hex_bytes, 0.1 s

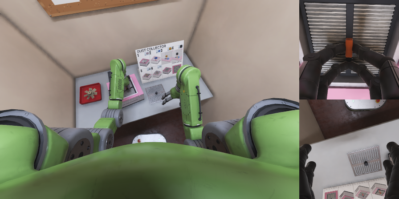R 160 590 262, 0 100 0, -100 0 -5, 126, tips 18 -74 147, 18 74 147, -18 74 147, -18 -74 147. L -189 714 430, 0 100 0, -41 0 91, 6, tips 19 10 146, 18 -12 146, -18 -5 145, -18 5 145. Base. Camera 1622, 0 91 41, 100 0 0

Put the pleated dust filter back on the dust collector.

800800800800800800000800800800800800800800800800800800800800800800800800800FFF800800800800800800800800800800800800800800800
